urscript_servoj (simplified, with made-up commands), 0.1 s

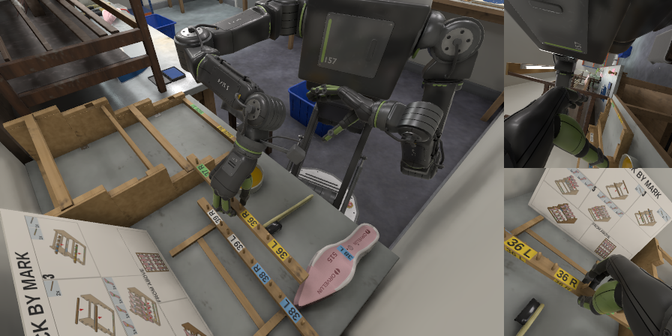R joints 87 25 -92 91 53 -85 89, 567 -87 907, -4 4 -100, 94 -34 -5, 17, tips 15 33 126, 21 65 126, 3 64 125, -10 40 66, -22 39 59. L joints 17 13 -13 133 96 -91 -73, 274 -5 989, 20 -74 -64, 67 58 -46, 96, tips 15 12 123, 21 -106 124, 4 -106 125, -13 -107 122, -28 -104 102. Torso joints 383. Base. Camera 825 98 1387, -58 -33 -75, -48 88 -1
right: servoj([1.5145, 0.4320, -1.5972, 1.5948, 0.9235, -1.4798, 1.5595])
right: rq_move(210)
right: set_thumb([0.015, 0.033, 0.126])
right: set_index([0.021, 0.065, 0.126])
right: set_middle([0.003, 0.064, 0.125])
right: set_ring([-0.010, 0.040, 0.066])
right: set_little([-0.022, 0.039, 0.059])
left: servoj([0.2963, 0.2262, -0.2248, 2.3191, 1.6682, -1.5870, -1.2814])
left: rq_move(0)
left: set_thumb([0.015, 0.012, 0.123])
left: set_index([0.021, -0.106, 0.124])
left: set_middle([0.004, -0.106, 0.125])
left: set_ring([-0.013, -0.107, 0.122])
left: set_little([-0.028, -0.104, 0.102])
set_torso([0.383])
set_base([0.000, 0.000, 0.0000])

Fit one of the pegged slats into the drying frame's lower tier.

right: servoj([1.5037, 0.5926, -1.5673, 1.7088, 0.9726, -1.4766, 1.5021])
right: rq_move(250)
right: set_thumb([0.014, 0.048, 0.122])
right: set_index([0.021, 0.057, 0.124])
right: set_middle([0.004, 0.055, 0.122])
right: set_ring([-0.010, 0.040, 0.067])
set_base([0.000, 0.000, -0.0001])
